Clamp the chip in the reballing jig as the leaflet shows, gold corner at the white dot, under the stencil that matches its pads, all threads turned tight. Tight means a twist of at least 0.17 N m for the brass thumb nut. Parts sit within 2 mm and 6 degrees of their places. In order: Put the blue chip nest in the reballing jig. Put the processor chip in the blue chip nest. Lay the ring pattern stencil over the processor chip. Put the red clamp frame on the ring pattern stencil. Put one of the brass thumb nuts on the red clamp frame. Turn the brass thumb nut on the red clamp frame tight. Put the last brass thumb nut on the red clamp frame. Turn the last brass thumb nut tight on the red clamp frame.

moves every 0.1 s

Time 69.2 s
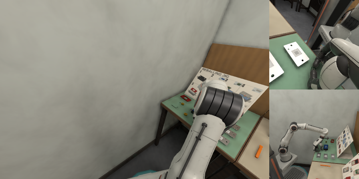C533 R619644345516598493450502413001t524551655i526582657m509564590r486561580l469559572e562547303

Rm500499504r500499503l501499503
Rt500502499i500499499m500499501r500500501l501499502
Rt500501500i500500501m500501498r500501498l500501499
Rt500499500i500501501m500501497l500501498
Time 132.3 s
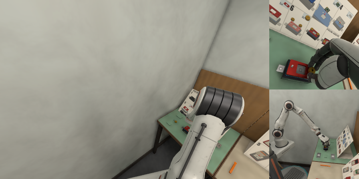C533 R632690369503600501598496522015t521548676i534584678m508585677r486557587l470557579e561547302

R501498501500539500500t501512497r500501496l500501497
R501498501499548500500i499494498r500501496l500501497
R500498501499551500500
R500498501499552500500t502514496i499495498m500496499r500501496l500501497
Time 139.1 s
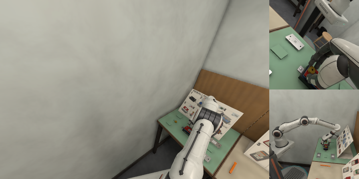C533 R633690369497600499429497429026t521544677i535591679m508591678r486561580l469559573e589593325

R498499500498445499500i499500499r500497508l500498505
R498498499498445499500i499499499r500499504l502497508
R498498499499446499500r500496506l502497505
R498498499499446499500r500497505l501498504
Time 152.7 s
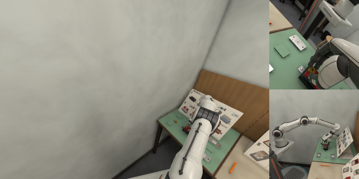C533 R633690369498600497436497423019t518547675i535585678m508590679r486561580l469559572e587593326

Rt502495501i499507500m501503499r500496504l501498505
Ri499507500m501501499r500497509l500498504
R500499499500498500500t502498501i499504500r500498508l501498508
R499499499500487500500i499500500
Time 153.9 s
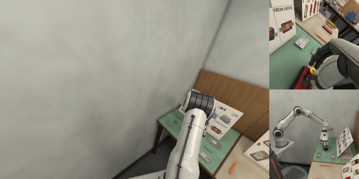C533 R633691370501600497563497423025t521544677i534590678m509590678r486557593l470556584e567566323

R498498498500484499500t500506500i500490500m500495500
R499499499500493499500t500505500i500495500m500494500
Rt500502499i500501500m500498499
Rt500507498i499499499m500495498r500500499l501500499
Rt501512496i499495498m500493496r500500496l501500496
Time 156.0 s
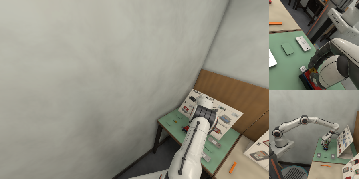C533 R634691369499600496450496413011t514551675i534579676m510589679r486561579l469559572e585592328

R496498500t499500500i500499500m499500500r500499500
R496498500t500499500i500501500m500501500
Rt501499500i500502500m500501500
Rt501498500i500502500m500501500
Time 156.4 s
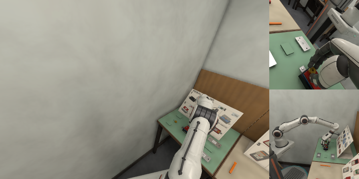C533 R634690369499600496450496414015t513549675i535581677m509591680r486560579l469559572e585591328

R498499500t501498500i499502500m500503500
Rt503494500i500507500m500503499r500500504l501498505
Rt505494501i499508501m500501499r500498505l500498504
Rt505496501i499508501m500499499r500496506l501497508
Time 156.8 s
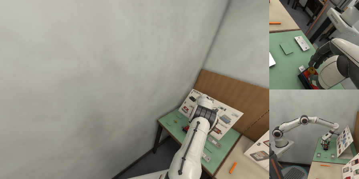C533 R633690369498600496449496414026t517544676i535589677m509593679r486560583l469558575e585592328

R499498499t504498501i499504501r500498508l500499505
R499490499i499500500m500499499
R499482499500498500500t502497500i500501500m500502499r500501505l500500502
R499479500500491500500t501496500i500503500m500503499r500500503l501500502
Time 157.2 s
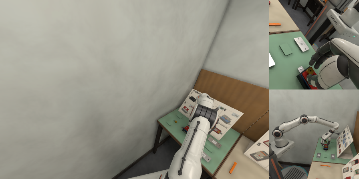C533 R633687370498600497450496414029t520542677i534592678m509592678r486557590l469556581e584589327

R497482502500484500500r500500503l501500502
R495489503500475500500l501500502
R495496503500469500500
R494498504500465500500l500499502
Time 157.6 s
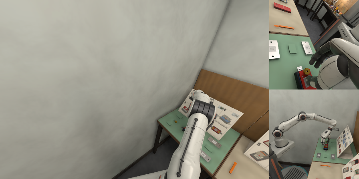C533 R632682371499600497484497401036t521538676i534595678m509595678r486557594l470556583e577581328

R494498505500462499500
R494498505500460499500
R493499505500461499500
R494498504500462499500
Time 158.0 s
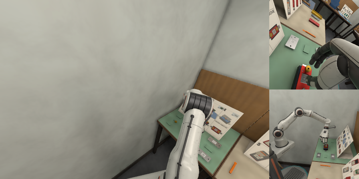C533 R630682373501600497535497406036t521538676i534595678m509595678r486557594l469555585e567568325

R494498505500461499500
R493498505500462500500
R492499506500463500500
R489499511501463499500
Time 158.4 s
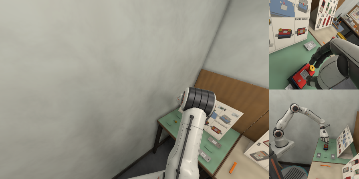C533 R628682377502600498585497447036t521538676i534595678m509595678r486557594l469555585e559556317

R484499516501464499500
R479499522501464500500
R475499528501463500500
R472499533501464500500
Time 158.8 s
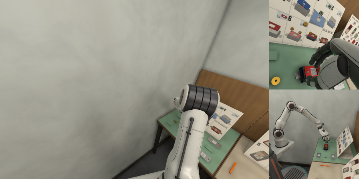C533 R619682387503600499600497501036t521538676i534595678m509595678r486557594l469555585e553550311

R469499536501465500500
R472501531501470501500
R479503524501477501500
R488509514502486501500
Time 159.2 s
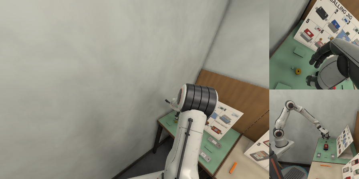C533 R609682399503600500591497542036t521538676i534595678m509595678r486557594l469555585e551549311

R494513506502494501500
R498510501501498501500
hold
hold
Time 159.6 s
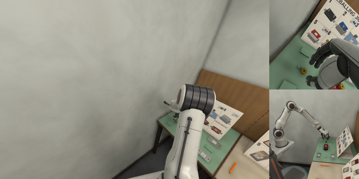C533 R606687402503600501586497550036t521538676i534595678m509595678r486557594l469555585e552550313

hold
R501505502501500500500
R502512505501501500500
R502517506501501500500
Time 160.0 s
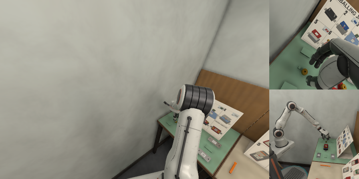C533 R607689404502600502587497550036t521538676i534595678m509595678r486557594l469555585e553552315

R502518506
R501518503
R500517501
R500513500
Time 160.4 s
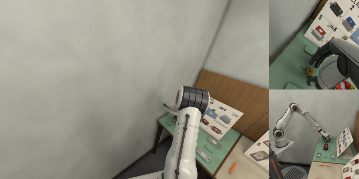C533 R607697405502600502587497549036t521538676i534595678m509595678r486557594l469555585e555557320

R500509499
R500504499
R500501499
hold
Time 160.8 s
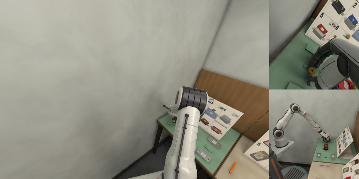C533 R608701406502600502587497549036t521538676i534595678m509595678r486557594l469555585e555558321

Rt500503500i500497500m500498500
Rt500508500i500491500m500492500
Rt500512500i500488500m500489500
Rt500512500i500492500m500489500
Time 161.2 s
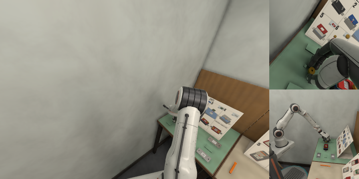C533 R608700406502600502587497549019t521546677i534586678m509586678r486557594l469555585e555558321

Rt500504500i500494500m500495500
Rt500502499i499498499m499500499
Rt501508497i499495498m499497498r500500497l501501498
Rt501514495i498494497m499495497r500500496l501501496
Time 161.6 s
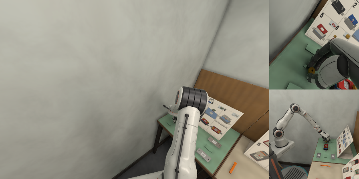C533 R608701406502600502587497549016t521547677i534584678m509585677r486557592l470556583e555558321

Rt502516496i499493498m500494498r500500496
Ri499492498m500494498r500500496l501501496
Rt501514496r500500496l501501497
Rr500500496l501501497
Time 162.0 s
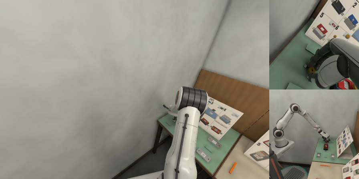C533 R608701406502600502587497549015t521548676i534584678m509584678r486557587l470557579e555558321

Rr500501496l500501497
R499498499
R500492499i498492497r499501496l500501497
R500484500
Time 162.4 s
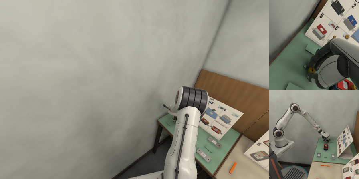C533 R608699406503600502587497549015t521548676i534584678m509585678r486558583l470558575e555558321

R500473499r499501497l500501497
R501467497
R505470491500501500500r500502498
R511479483
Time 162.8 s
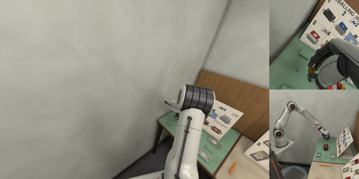C533 R609686403503600503587496549015t521548676i534584678m509585678r486560580l469559573e553551314

R519489473500501500500
R525496465500502500500
R528500459500502500500
R528499459500502500500
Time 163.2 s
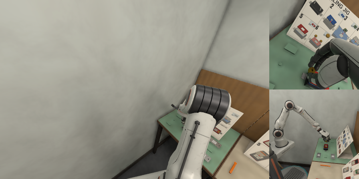C533 R620685388503600503588496547015t521548676i534584678m509585678r486560580l469559573e556547306

R522499467500502500500
R514499479
R506500490499501500500
hold
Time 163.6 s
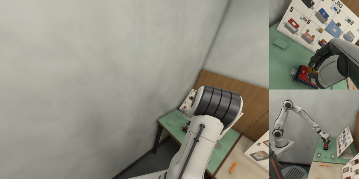C533 R626685380502600503589497545015t521548676i534584678m509585678r486560580l469559573e558545301

hold
hold
R496501504500500499500
R492503508
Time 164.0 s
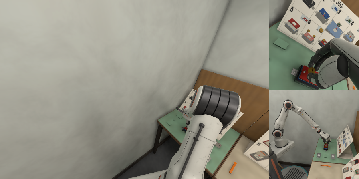C533 R625685381503600502589496545015t521548676i534584678m509585678r486560580l469559573e558546302

R492505509499500499500
R495505506
R497505502
R499504499
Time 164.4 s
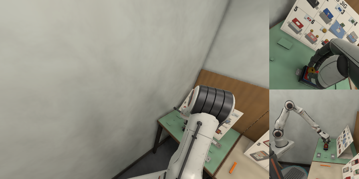C533 R623688384504600501589496545015t521548676i534584678m509585678r486560580l469559573e558547305

R499504499
R499504499
hold
R500500499
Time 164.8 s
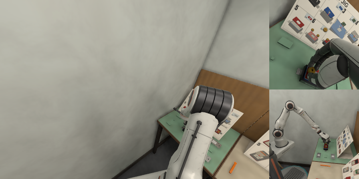C533 R623690384504600501589496545015t521548676i534584678m509585678r486560580l469559573e558548306

hold
hold
R500499500500514500500
R500499500500529500500t502513496m500493497r499501499
R500499501500539500500
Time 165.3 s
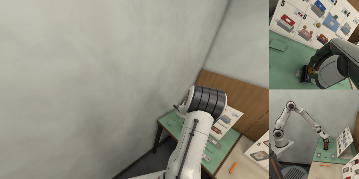C533 R623690384504600501598496517015t520547676i534583678m509584677r486560580l469559573e557549309

R501499501500545499500
R500499501499549499500
R500499501499550500500
R501499501499549501500
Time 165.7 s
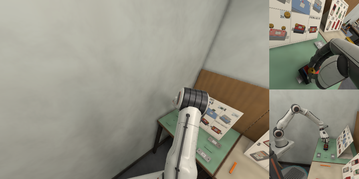C533 R623690384504600499589496454015t520546676i534582678m509583677r485561580l469559573e558560322

R501499502499550501500
R501499501499551500500
R502499501499551500500
R502499501500551501500
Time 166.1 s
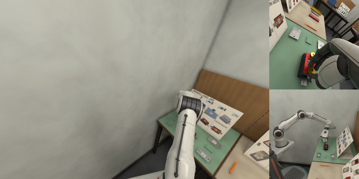C533 R623690384502600496531495405015t520547676i534583678m509584677r485561580l469559573e567580334

R502499500501551501500
R502499500501551500500
R502499499501553500500
R502499499501552501500t504513497
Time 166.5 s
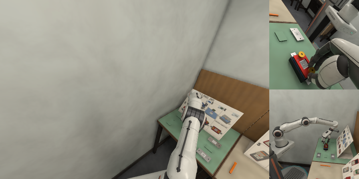C533 R624690384499600496454496411015t520548676i534584678m509585678r485561580l469559573e580600335

R502499499501546501500
R502499498501542500500
R501499498501532500500t501506499i499496499m500497499
R501498498502520501500t499500500i500499500m500501500
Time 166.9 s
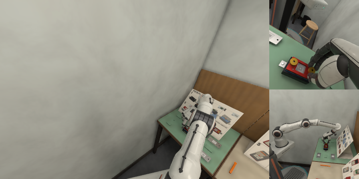C533 R624690384497600497410496458016t521547677i534584678m509585678r485561580l469559573e588602329

R501498498502510500500t499499500i500501500
Rt500499500i500502500m500502500
R500499500501492500500t501498500i500502500m500502500
R500499500501478501500t501497500i500503500m500503500
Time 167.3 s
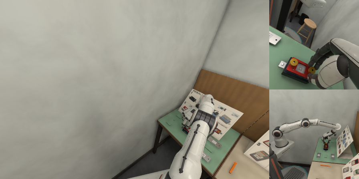C533 R624690384496600498412496454021t520545677i535587678m509588678r485561580l469559573e589601328

R499499500501467500500t500498499
R498500500500460499500
R498499500499455499500r501500500l499500500
R497499500499450499500
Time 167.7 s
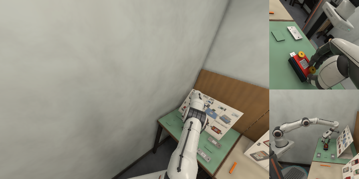C533 R624690384497600498448497415024t520544676i535588678m509590678r485561580l469559573e581601334

R497498499499447499500
R497498499499447499500
R498497499499448499500i500501500r500499502l501500502
R498497499499449498500t501499501r499498506l502498505
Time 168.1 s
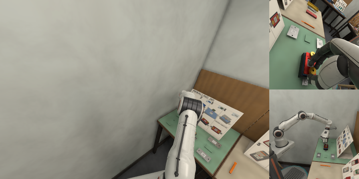C533 R624690384500600497534497406024t520544676i535589678m509590678r486560581l468559574e568582334

R497497499500448498500i499501500r499498505l502497507
R497497498500449499500i499501500r500498509l501499504
R497497498500448499500l500500502
R498498498500449499500r500499507l500500502
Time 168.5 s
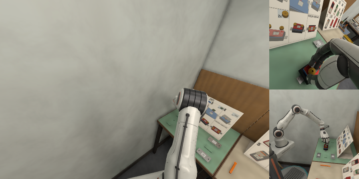C533 R624690384503600498591497458026t521543677i534590678m509590678r486557591l469557579e559562324

R498498498500451499500r500500503l500500502
R498498498501451499500r500500502l500500502
R498498498501451500500l500500502
R497499497501460501500i500494500m500495500r500500501l501498504
